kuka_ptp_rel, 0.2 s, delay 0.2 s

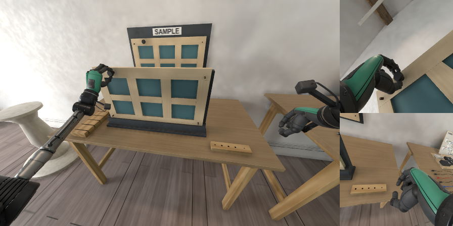R joints 37 61 -9 120 49 -87 64, 533 -311 983, 17 27 -95, 88 -47 2, 8, tips 18 30 106, 18 63 108, 7 43 74, -10 40 66, -21 39 60. L joints 45 47 -14 72 27 27 16, 716 438 1121, 100 -4 1, 2 13 -99, 24, tips 14 -27 124, 24 -66 126, 6 -65 125, -10 -41 64, -21 -39 57. Torso joints 205. Base. Head 10 24. Camera 168 16 1272, 82 16 -56, 17 -98 -3

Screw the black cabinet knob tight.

R: PTP_REL {A1 0.06, A2 -0.02, A3 -0.04, A4 0.05, A5 -0.03, A6 -0.07, A7 0.04}
R: GRIP(8.7)
L: PTP_REL {A1 10.32, A2 4.54, A3 -11.18, A4 -3.57, A5 -15.84, A6 5.47, A7 0.29}
L: GRIP(8.9)
L: SET_thumb({thumb_x 0.8, thumb_y -6.7, thumb_z -4.8})
L: SET_index({index_x -1.1, index_y 3.4, index_z -1.9})
L: SET_middle({middle_x -0.9, middle_y 2.4, middle_z -1.8})
L: SET_ring({ring_x 0.1, ring_y 0.1, ring_z -1.7})
